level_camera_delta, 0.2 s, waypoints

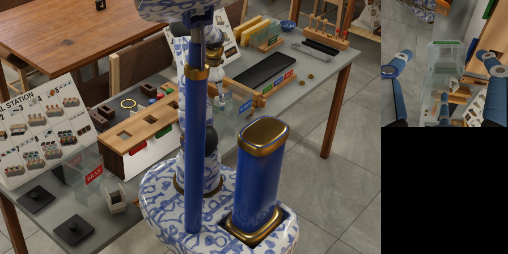R 92 1092 1573, 0 100 0, -52 0 86, 132, tips 0 -75 147, 64 37 147, -64 37 147. Base. Camera 1342, 1 62 79, 100 -1 0

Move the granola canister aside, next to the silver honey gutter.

R499505501500500500499t500500500i500500500m501500500
